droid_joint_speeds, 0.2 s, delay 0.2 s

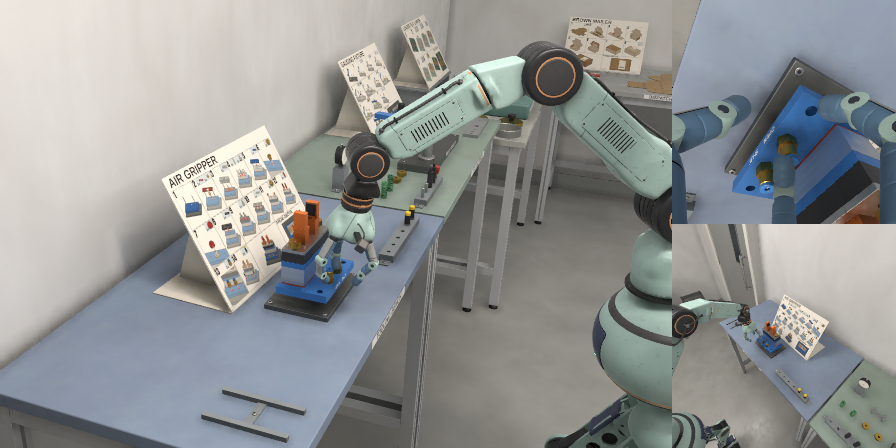R joints -23 36 80 -9 48 27, 567 225 99, 18 1 -98, 98 2 18, 55, tips 0 -35 146, 31 18 146, -31 18 146. Torso joints 272. Base. Camera 164 1418 768, 30 -86 -41, -94 -34 3

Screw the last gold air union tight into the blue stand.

[0.26, -0.19, 0.47, 0.58, -0.80, -1.48, 0.80, 0.000, 0.008, -0.005, -0.009, -0.002, -0.007, 0.013, -0.006, -0.007, 0.000, 0.000, 0.000, 0.00]
